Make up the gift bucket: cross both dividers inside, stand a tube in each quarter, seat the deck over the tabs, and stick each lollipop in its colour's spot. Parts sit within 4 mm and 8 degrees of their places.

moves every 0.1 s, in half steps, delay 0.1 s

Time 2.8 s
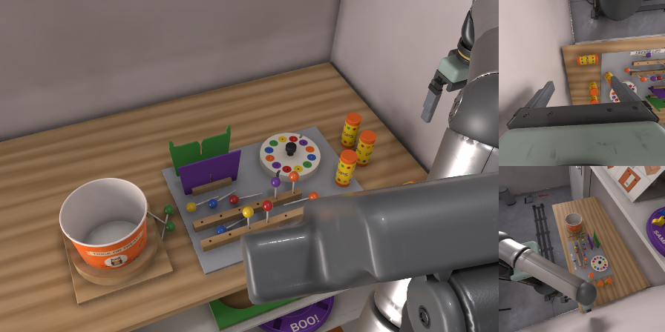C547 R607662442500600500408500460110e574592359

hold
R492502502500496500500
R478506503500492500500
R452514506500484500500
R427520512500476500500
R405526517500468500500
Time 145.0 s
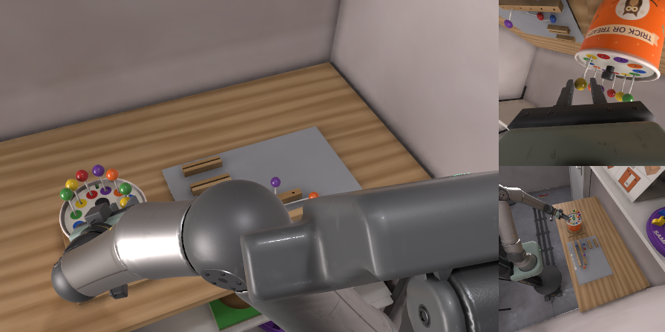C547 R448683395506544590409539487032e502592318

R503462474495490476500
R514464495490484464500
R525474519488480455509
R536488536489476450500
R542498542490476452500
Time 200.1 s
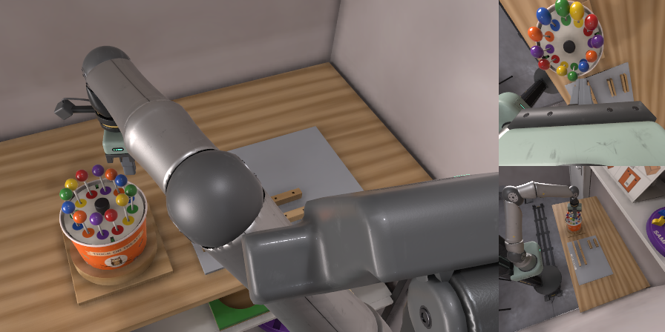C547 R448676408500600500495500600000e494599333

R464510466500554500500e472516469
R466518466500552500500
R473526473500544500500
R485532485500526500500
R496530494500510500500
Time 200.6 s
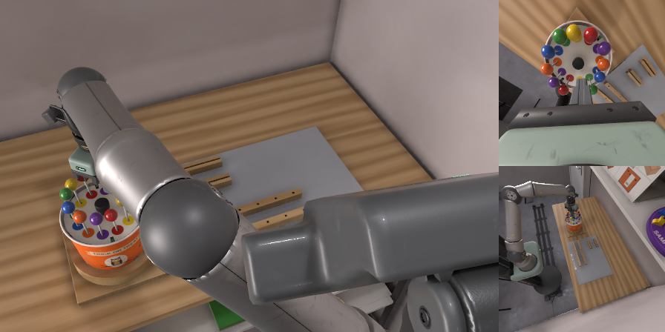C547 R440682401500600500536500593000e488604326

R504520498
R508508498
R508500496
R508500498
R506500498
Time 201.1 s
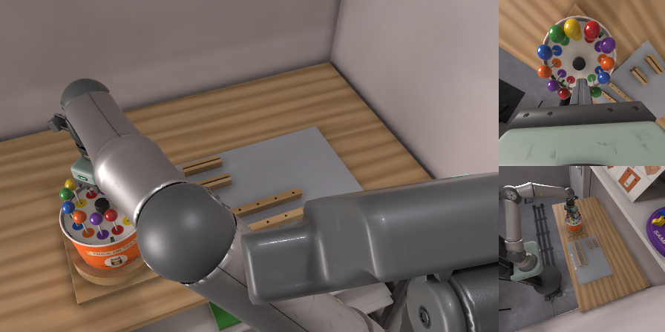C547 R442684400500600500537500593000e488603326

R502498500
hold
hold
hold
R500484500
R498468500
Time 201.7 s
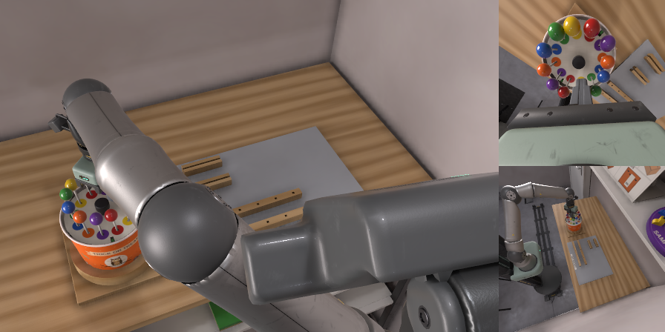C547 R442684400500600500537500593000e489603325

R498460500
R498464504500498500500
R491478518500488500500
R480494539500476500500
R466502570500460500500
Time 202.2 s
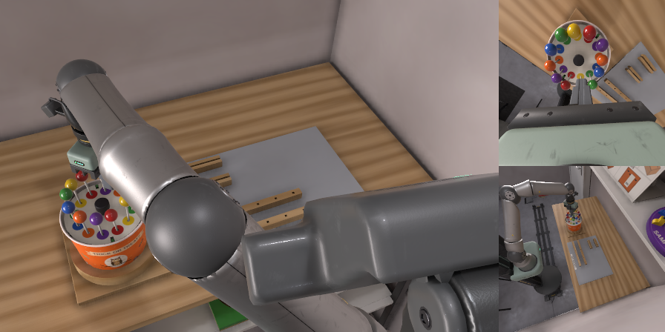C547 R441675403500600500531500595000e489603329

R454504588500448500500
R458516582498448500500
R467530564500454500500
R482538535500470502500
R493538510
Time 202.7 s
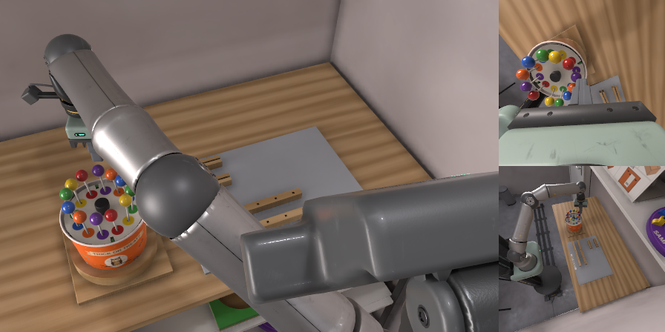C547 R431680422500600500488500599000e482617349

R500522496
R502508492
R502502492502500500500
R502500492
hold
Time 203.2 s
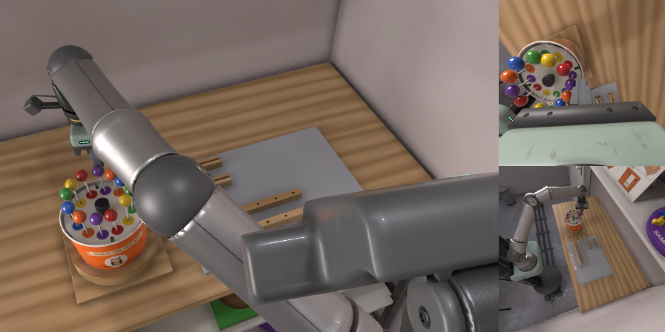C547 R431684421500600500485500599000e482616347

R500494498
R500482502
R500468502e500500502
R500462502e500500502
R498466500500498500500
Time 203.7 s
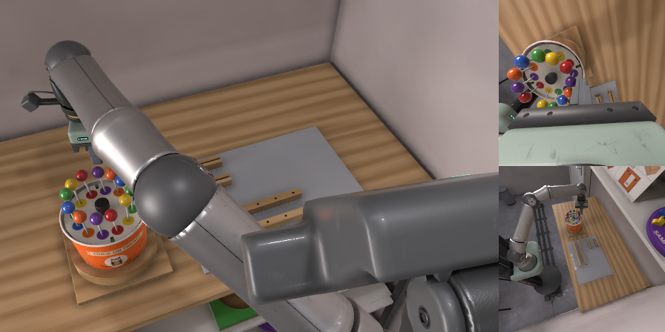C547 R431679421500600500485500599000e482615347

R492480498500488500500
R482498495500474500500
R469508490500458500500
R463512488500446500500
R463518490500448500500
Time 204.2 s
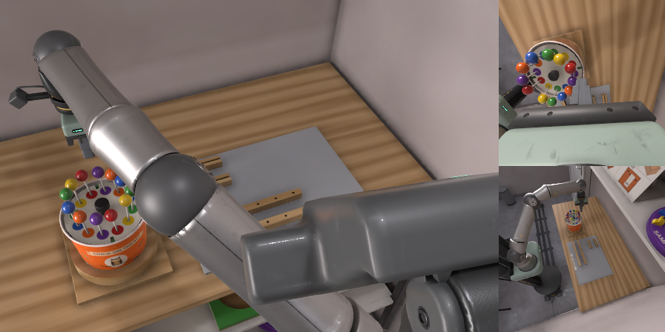C547 R425677419500600500461500592000e482617349

R468526492500456500500
R482530493500474500500
R496530496500490500500
R502520496
R504508494
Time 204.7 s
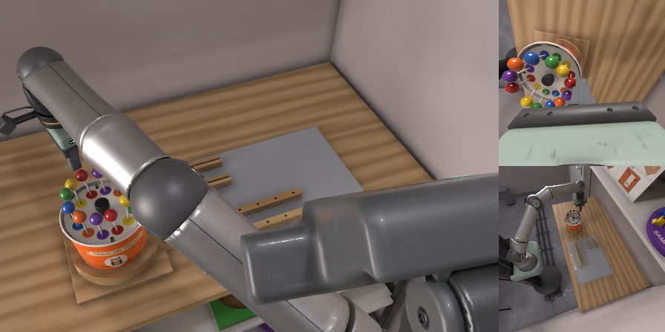C547 R420684418500600500438500578000e480620350

R506500492
R506498494
hold
hold
R500498500
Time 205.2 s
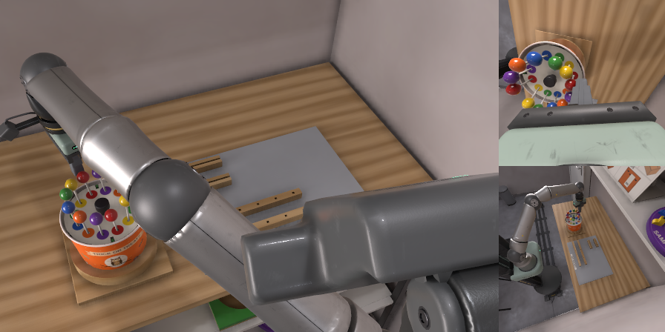C547 R421684416500600500438500578000e480618348

hold
hold
hold
R500484500
R498468502
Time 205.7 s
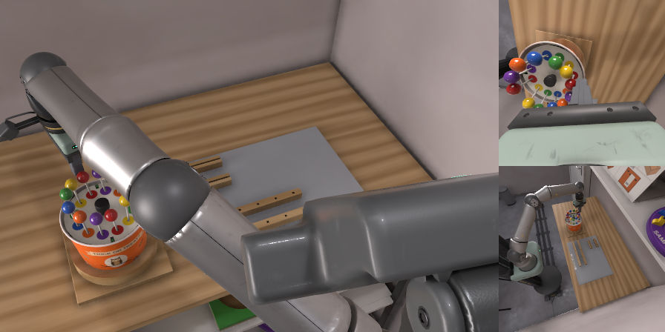C547 R421683416500600500438500578000e481618348

R500460502
R498466498500498500500
R491482486500488500500
R483498473500478500500
R472510455500464500500
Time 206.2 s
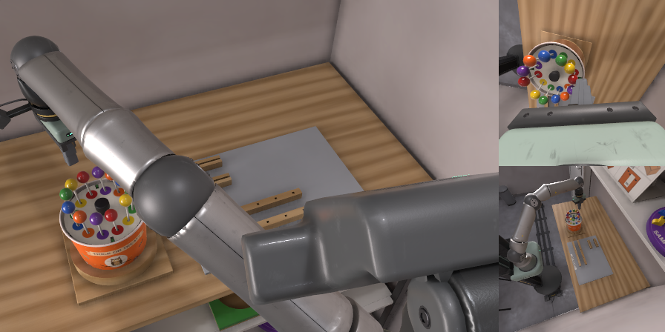C547 R419676414500600500431500573000e481617348

R467516444500454500500
R472528453500462500500
R485538475500480500500
R495532488498492500500
R502516494
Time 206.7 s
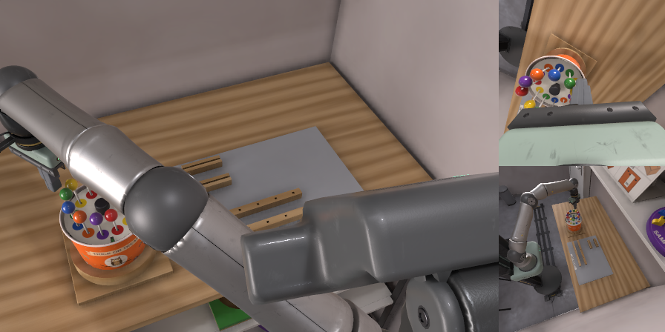C547 R414683404500600500414500552000e480616343

R506506498500500500500e497498490
R508502496
R508500496
R508500498
R508500498
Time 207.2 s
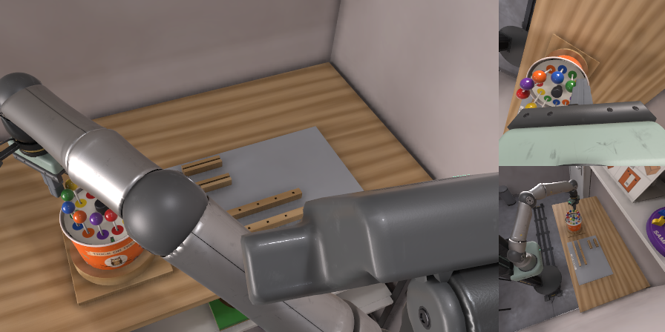C547 R415684403500600500414500551000e480615341

R506498496
R504498498
R502496500
R500482500
R498466500
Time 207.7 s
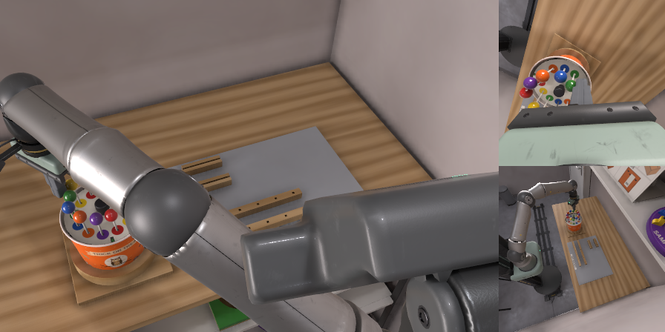C547 R416683402500600500414500551000e481614340

R498462502
R500464502
R510474501498500502500
R522480501494502504500
R546476502486506509500
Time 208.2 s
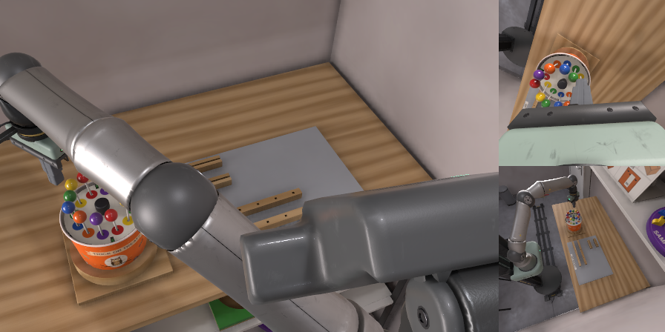C547 R418674402498600498415500552000e484611341

R566472505481510511540
R574468506481510513540
R570472504481510513540
R552480503485508511540
R530488502490504507540
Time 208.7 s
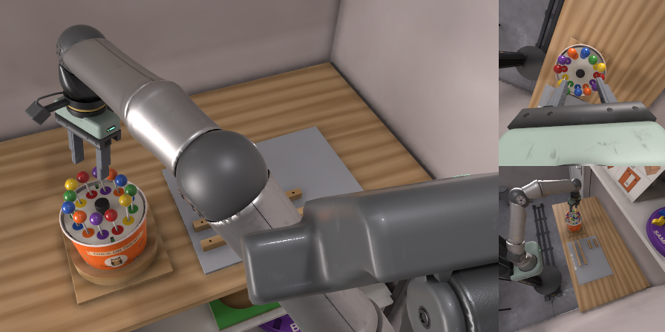C547 R436667404486597482420499559080e499599343

R512496501496502502520
hold
hold
hold
hold
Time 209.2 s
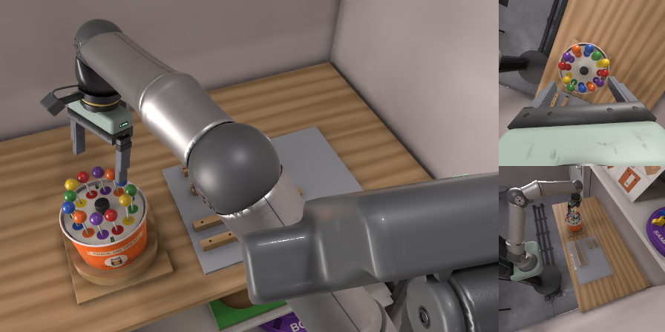C547 R438666404485597480420499560100e500598343

hold
hold
hold
hold
hold
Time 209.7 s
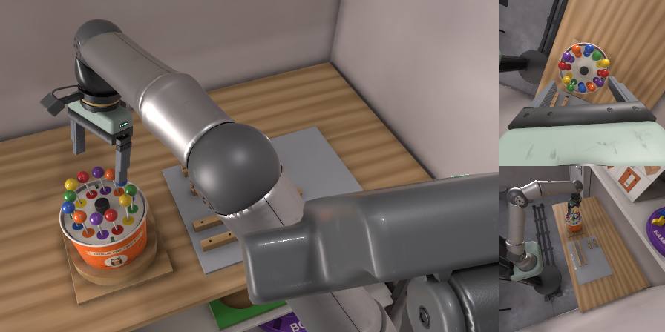C547 R438666404485597480420500560100e500598343

done
